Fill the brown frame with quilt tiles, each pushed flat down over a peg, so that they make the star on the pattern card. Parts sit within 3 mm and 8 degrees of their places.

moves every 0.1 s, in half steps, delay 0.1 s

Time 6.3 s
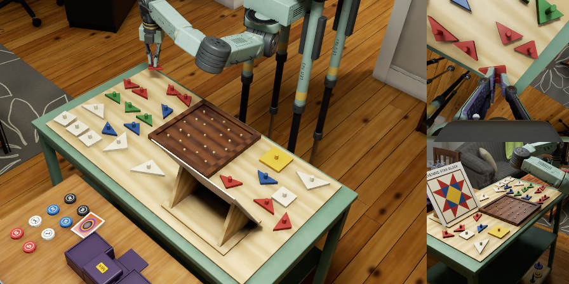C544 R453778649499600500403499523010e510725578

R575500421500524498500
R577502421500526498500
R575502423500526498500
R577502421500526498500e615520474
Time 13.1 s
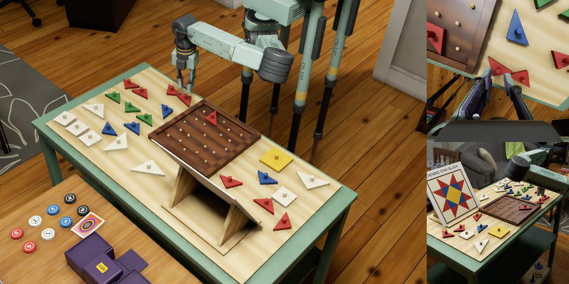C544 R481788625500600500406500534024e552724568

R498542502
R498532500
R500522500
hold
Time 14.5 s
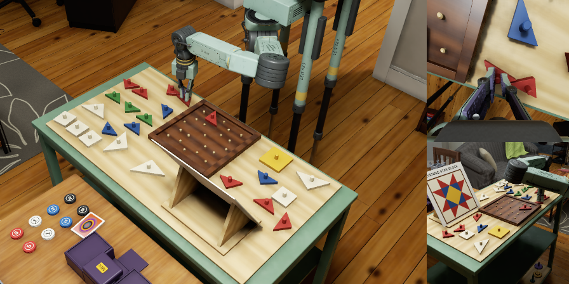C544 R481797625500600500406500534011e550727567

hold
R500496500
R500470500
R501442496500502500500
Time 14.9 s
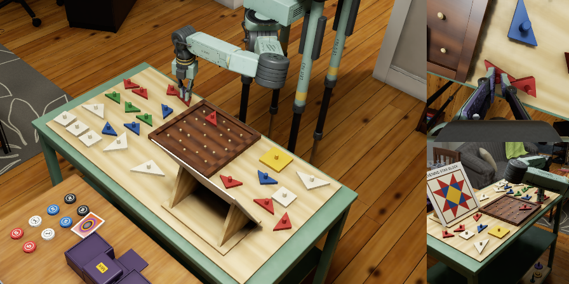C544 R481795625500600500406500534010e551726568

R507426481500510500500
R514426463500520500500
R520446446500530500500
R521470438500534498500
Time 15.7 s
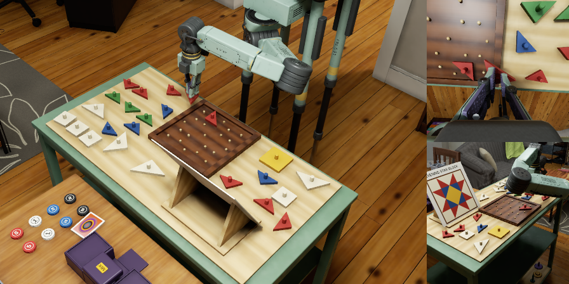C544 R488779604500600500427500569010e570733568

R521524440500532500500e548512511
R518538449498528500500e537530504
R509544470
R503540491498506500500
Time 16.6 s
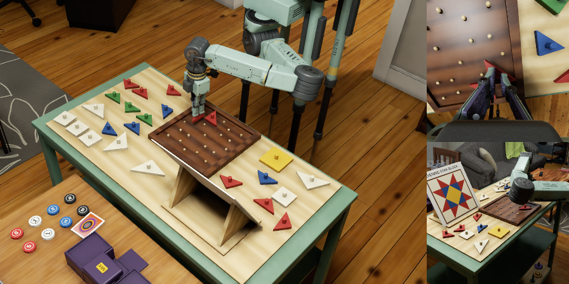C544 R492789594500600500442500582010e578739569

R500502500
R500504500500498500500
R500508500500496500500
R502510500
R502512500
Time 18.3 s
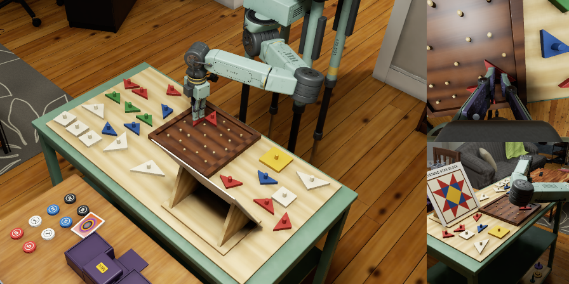C544 R492794594500600500441500581010e579742569

R500500500500500500513
hold
hold
hold
hold
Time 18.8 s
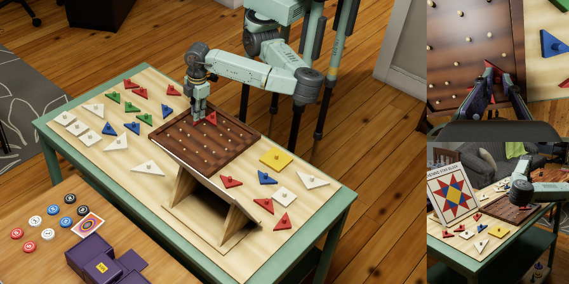C544 R492794594500600500441500581024e579742569

hold
R500490500
R498466500
R485450510
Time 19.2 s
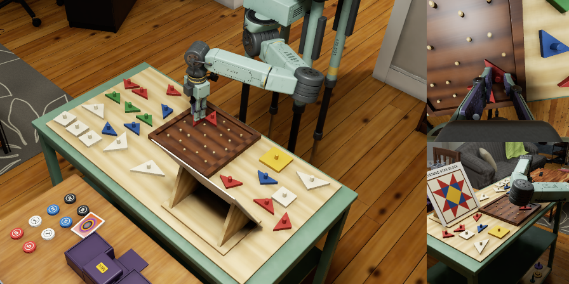C544 R492791594500600500441500581024e579740569

R458450531500496500500
R435462549500494500500
R422480559500494500500
R417492562500494500500
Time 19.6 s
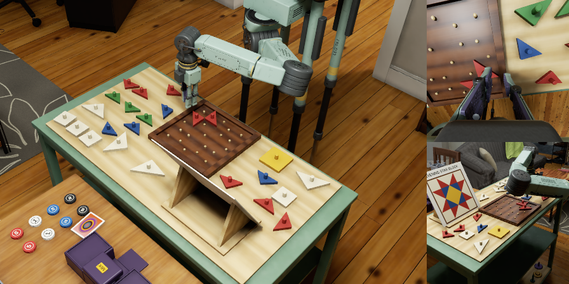C544 R482783601500600500439500579024e568734568

R419498561500492500500
R417500562500492500500
R419502561500492500500
R417500562500494502500
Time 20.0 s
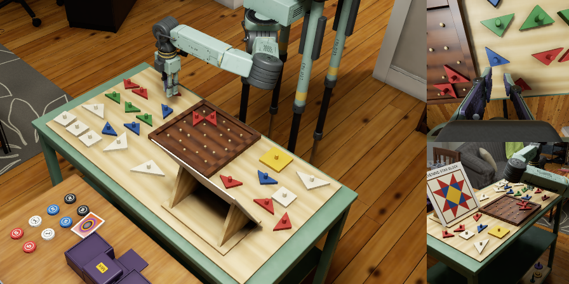C544 R462782616501600499434501575024e538727568

R417500562502494502500
R420502559500492502500
R424508557500492502500
R437512548
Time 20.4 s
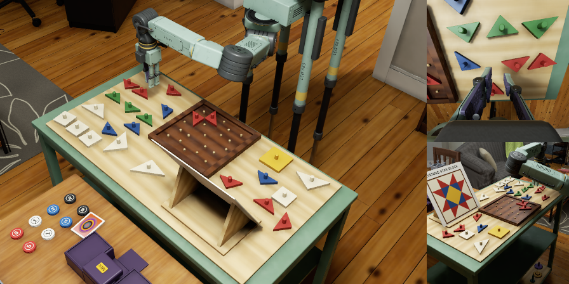C544 R445783629501600500430501571024e517725575

R457518533500496502500
R476518516
R489512506
hold
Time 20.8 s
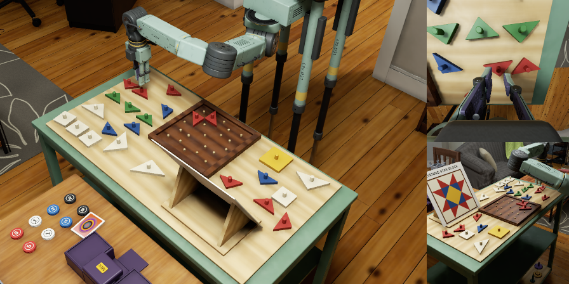C544 R439786634501600500429501570024e510726578

hold
R500516500
R500534500
R500544500
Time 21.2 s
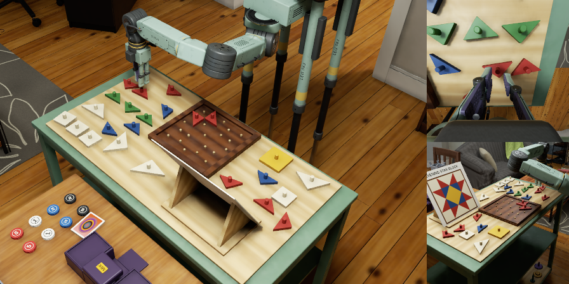C544 R439790634500600500429500570024e509728578

R500542500
R500532500e498508498
R500522502
R500510500
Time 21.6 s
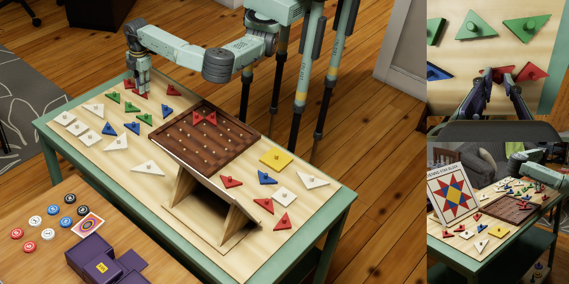C544 R439797634500600500429500570024e509730577

R500504500
hold
hold
R500500500500500500483
hold
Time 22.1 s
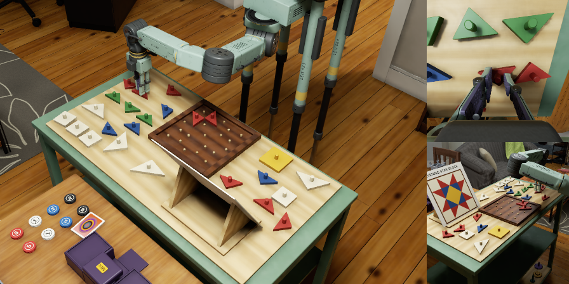C544 R439797634500600500429500570023e509730577

hold
hold
hold
hold
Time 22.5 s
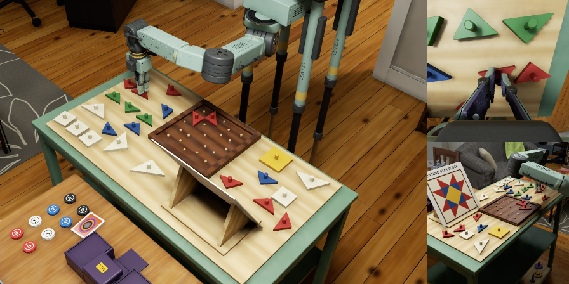C544 R439797634500600500429500570011e509731577

hold
hold
R500484500
R500456500
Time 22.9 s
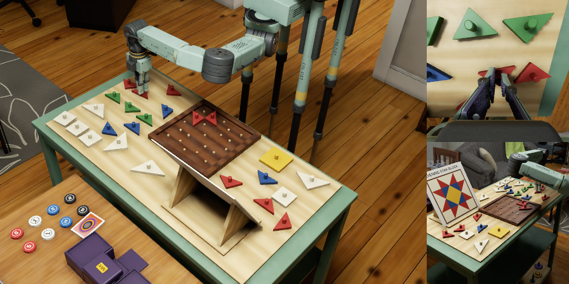C544 R439796634500600500429500570010e509730577

R506432489500498500500
R518422471500492500500
R532432446500486500500
R543456426500480500500
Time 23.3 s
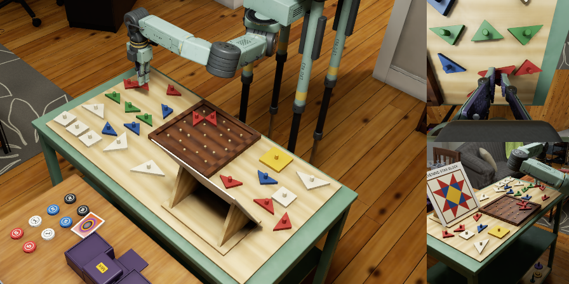C544 R442781628499600500425500566010e516723576

R549478413500476498500
R551494413502476498500
R553500411500476498500
R553500411500476498500
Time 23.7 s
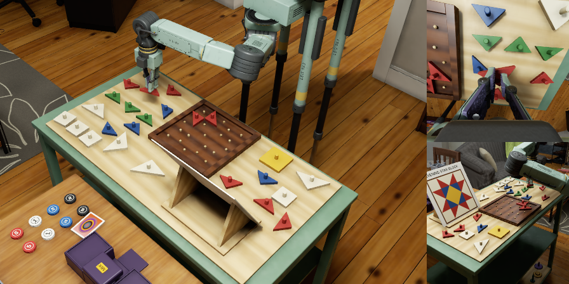C544 R453779609500600500414500552010e535723570

R553500411500476500500
R552500409500476500500
R551500411498476498500
R551500411498476498500
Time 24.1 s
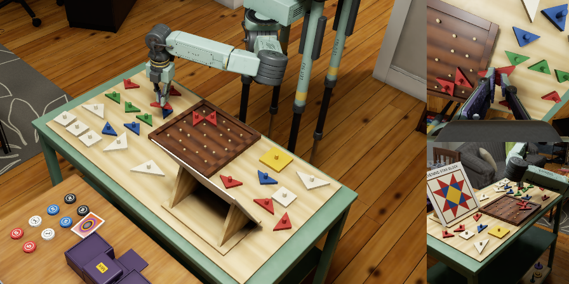C544 R464778590500600500407500536010e552725568

R553502411500476500500e568500505
R553504411500476500500e564502506
R548516418498478498500
R538534435498482498500
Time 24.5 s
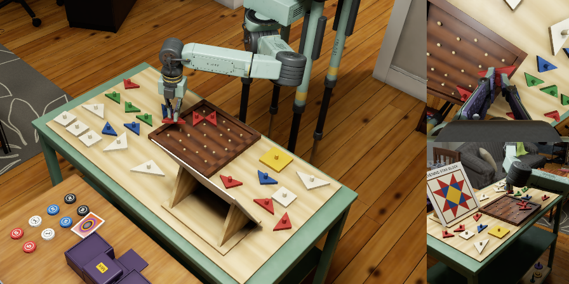C544 R475780571500600500402500519010e566727569

R525544455500488500500
R511544480500494500500
R501532496
hold
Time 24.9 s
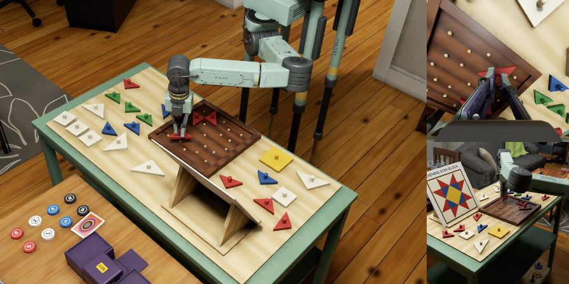C544 R479789565500600500401500513010e569731568

hold
hold
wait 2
R500502502500502500500
R502508502500504500500
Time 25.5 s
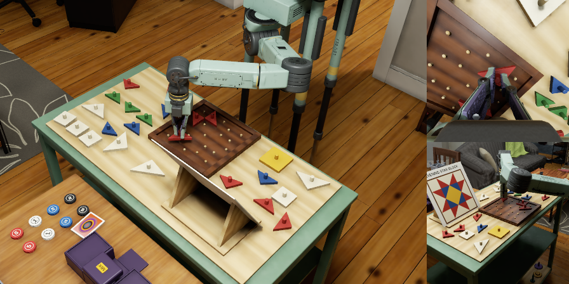C544 R479789565500600500401500513010e569731568

R502512500500504500500
R500510500
R500510500
R500510500
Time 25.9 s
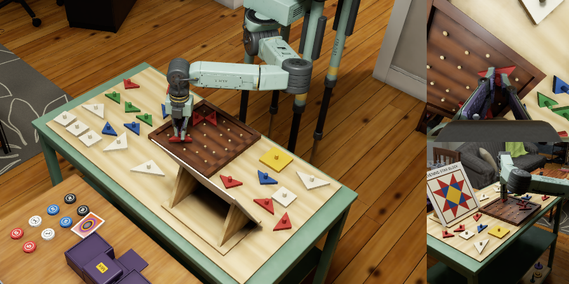C544 R479791565500600500401500515010e569732568

R500512500
R500512500
R500510500
R500508500
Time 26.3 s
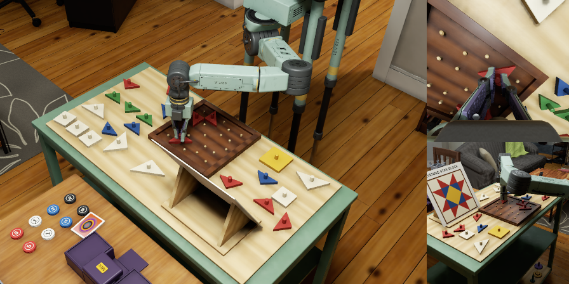C544 R479793565500600500401500515010e569733568

hold
R500504500
hold
hold
R500500500
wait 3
R500500500500500500514
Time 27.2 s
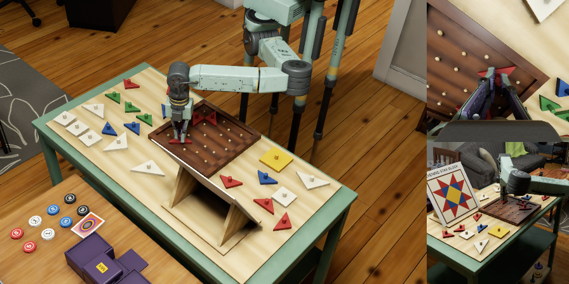C544 R479794565500600500401500515010e569734568

hold
hold
hold
hold
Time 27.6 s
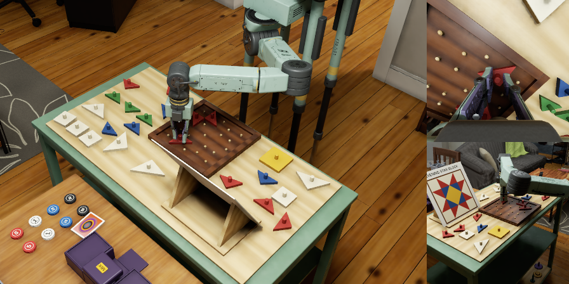C544 R479794565500600500401500515024e569734568

hold
R500490500
R498466500
R486450500
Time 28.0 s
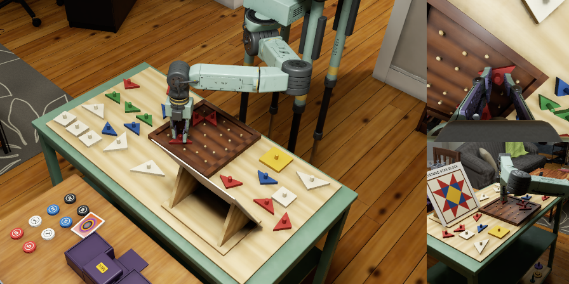C544 R479791565500600500401500515024e569732568

R453450497500496500500
R422464496500494500500
R406480495500492500500
R400490496500492500500
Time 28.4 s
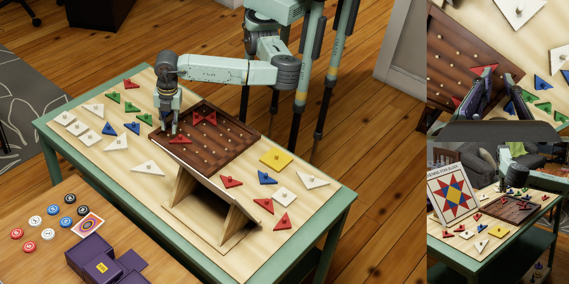C544 R464782564500600500401500511024e554728567

R402498497498492500500
R400500496498492500500
R402502495498490502500
R404504495498490502500
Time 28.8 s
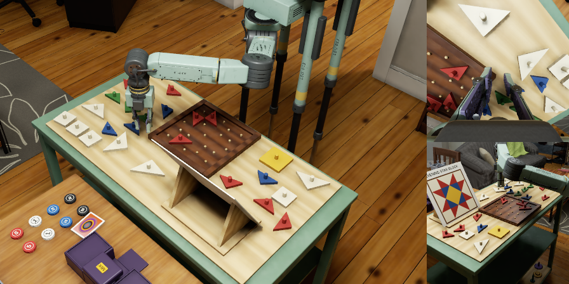C544 R443782563501600501400501505024e533729569

R412508496498492502500
R425514498498494502500
R447520496
R471518496498498500500
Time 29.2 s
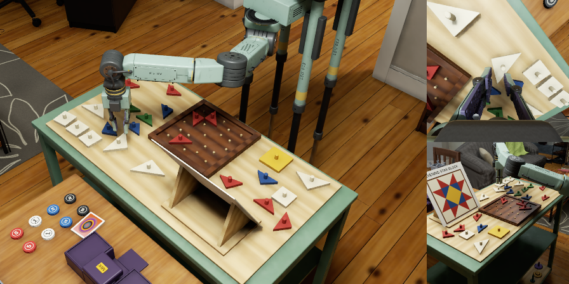C544 R427784563500600500400500500024e517731573

R489512498
R496504501
R500500500500500502500
hold
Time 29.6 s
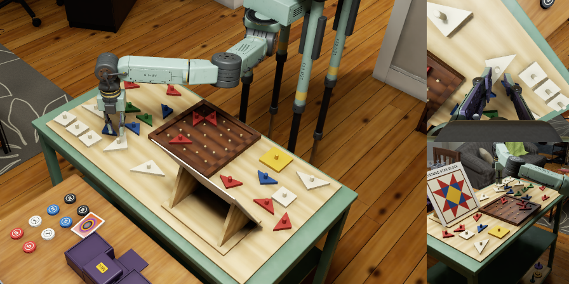C544 R426786563500600500400500500024e515732573

hold
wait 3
R500502500
hold
R500502500
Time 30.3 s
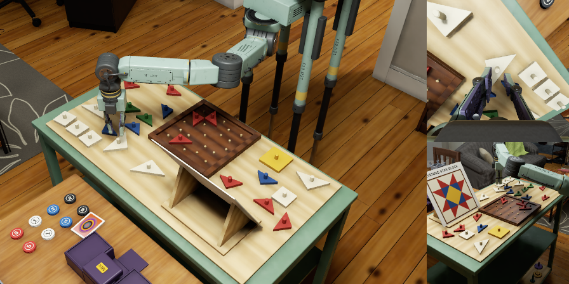C544 R426786563500600500400500500024e515732573

hold
hold
R500518498
R502536498
R502544498
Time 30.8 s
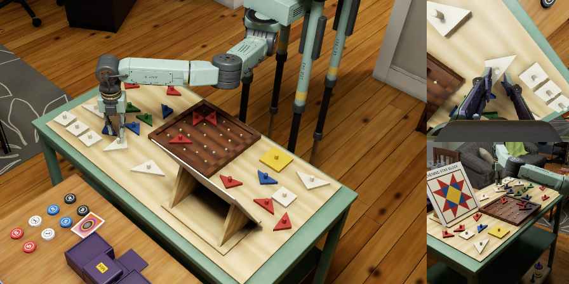C544 R426790562500600500400500500024e516734573

R500540500
R500532500
R500522500
R500510500
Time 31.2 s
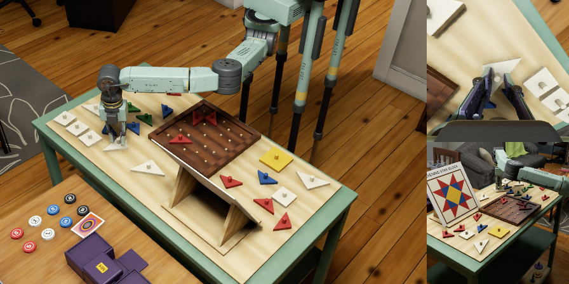C544 R426796562500600500400500500024e516737572

hold
hold
R500500500500500500483
hold
hold
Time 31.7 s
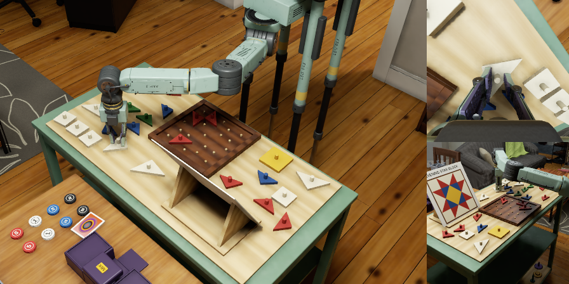C544 R426797562500600500400500500019e516738572

hold
hold
hold
hold
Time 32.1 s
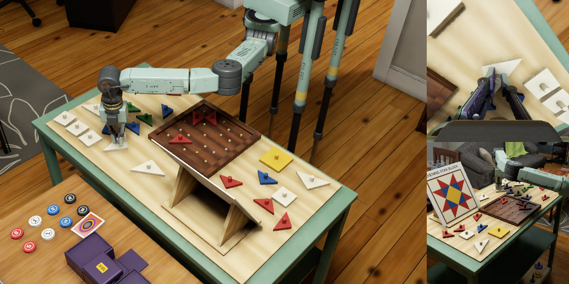C544 R426797562500600500400500500011e516738572

hold
R500496500
R500468500
R505438503
R524422512500502500500
R550424522500504500500
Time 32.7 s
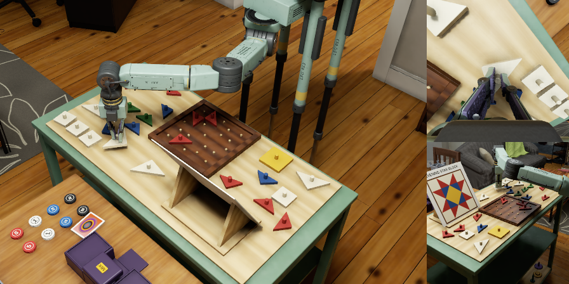C544 R427789563500600500400500500011e518732572

R572448535500506500500
R590470544500508498500
R597488547502508498500
R601496549502508498500
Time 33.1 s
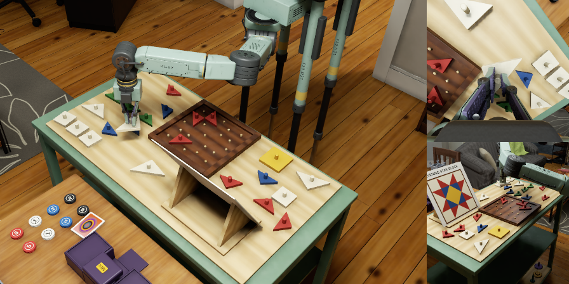C544 R443779571499600499400499505011e536726569

R599500547504508497500
R599502547504510497500
R599504549502510498500
R597510549502508498500
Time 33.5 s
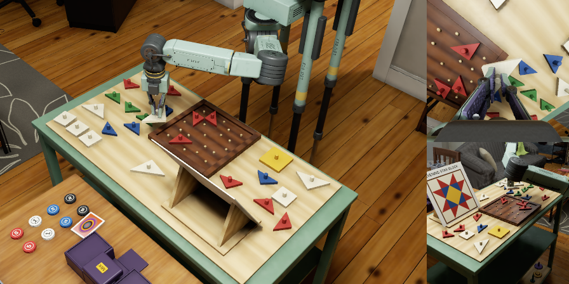C544 R465779581500600499401500512011e556725568

R584524541502506498500
R568540534502506500500
R540548520
R513542506e512514498
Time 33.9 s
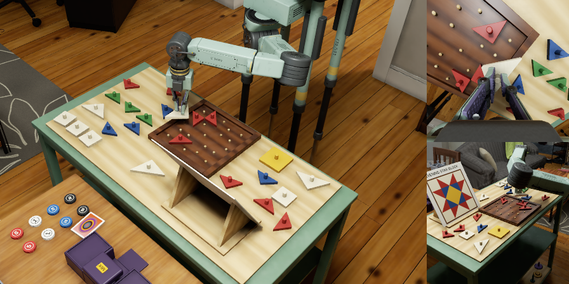C544 R481785589499600499401500516011e570728569

R502526502502500498500
R500508500
hold
hold
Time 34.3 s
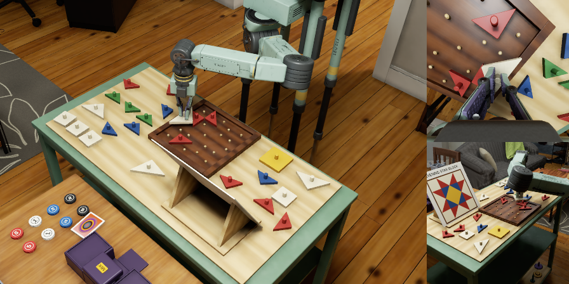C544 R482789590500600500401500516011e569729569

hold
R500502500500502500500
R500506500500504500500
R500510500
R500510500
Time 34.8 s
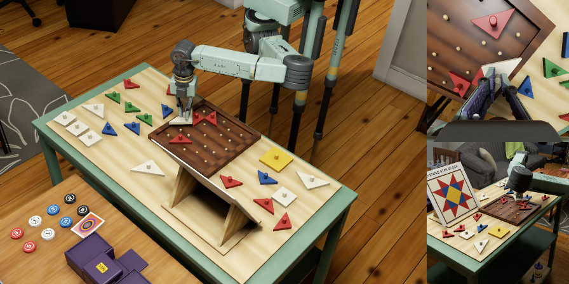C544 R482790589500600500402500518011e569730569

R500510500
R500510500
R500512500
R500512500
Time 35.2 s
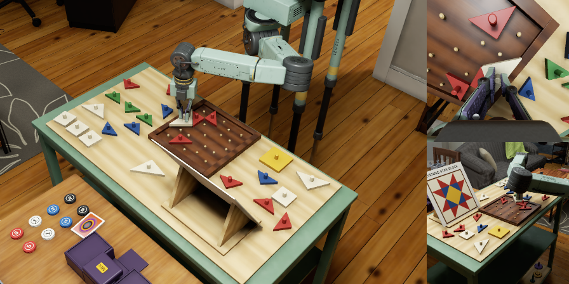C544 R481793589500600500402500518011e569731568

R500510500
R500506500
R500504500
hold
hold
R500500500
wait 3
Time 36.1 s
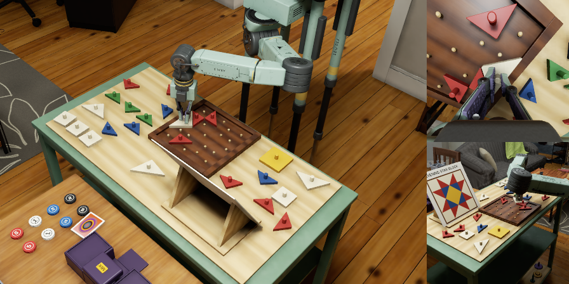C544 R481794590500600500402500518011e569731568

R500500500500500500513
hold
hold
hold
hold
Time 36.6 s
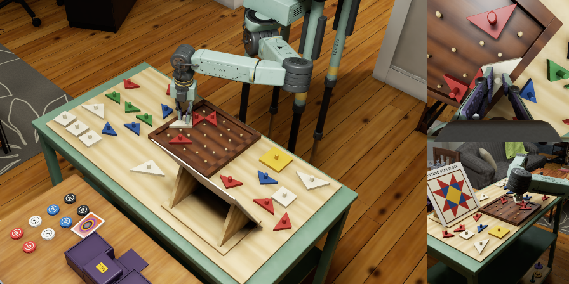C544 R481794590500600500402500518024e569731568

hold
R500490500
R498464502
R488446512500502500500
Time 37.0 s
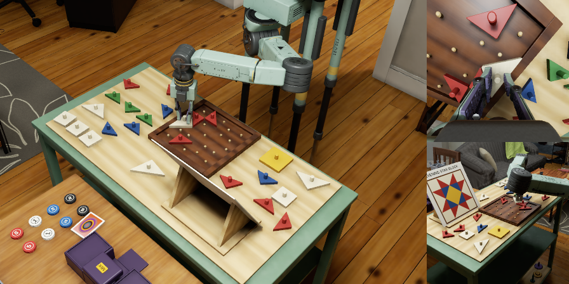C544 R481792590500600500402500518024e569730569

R462450538
R441466560500502500500
R428482570
R426492572500502500500
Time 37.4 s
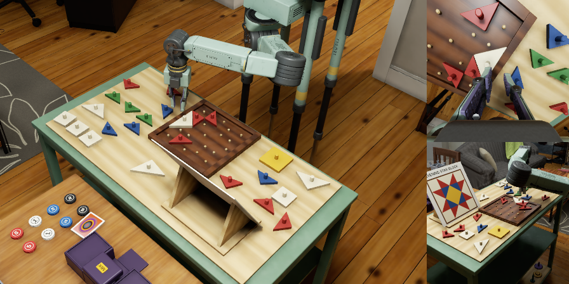C544 R472783599500600500402500520024e555724569

R425498575500504500500
R425500575e393514505
R425500577500504502500e392524509
R427500574
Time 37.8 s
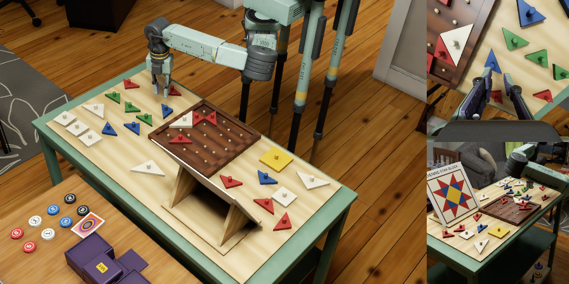C544 R456782615501600500402501521024e531725570

R426500572500502502500
R425500575500502502500
R426502572502504502500
R427502574
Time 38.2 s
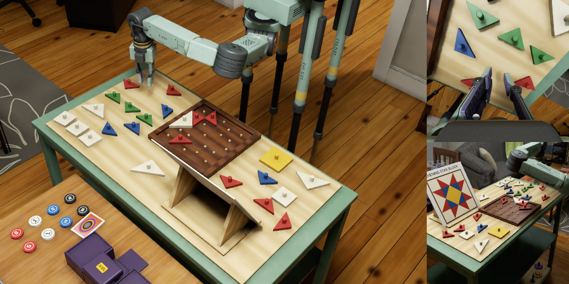C544 R440782631501600500403501523024e510724578

R432506569500502502500
R440510558
R459518537500502502500
R477518522
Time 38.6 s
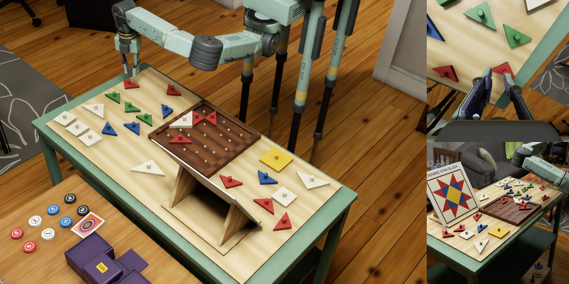C544 R427784644500600500403500525024e496725588

hold
R498502500
hold
R500500500500500500500
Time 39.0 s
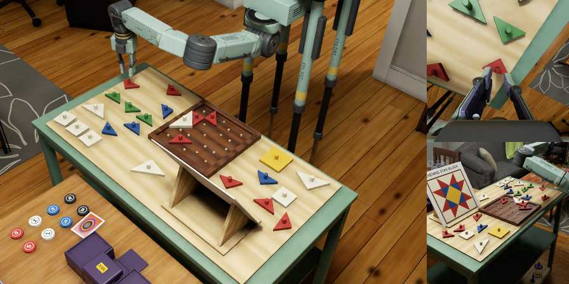C544 R425786646500600500403500526024e494726588

hold
hold
R500518498
R502536498
R502544500
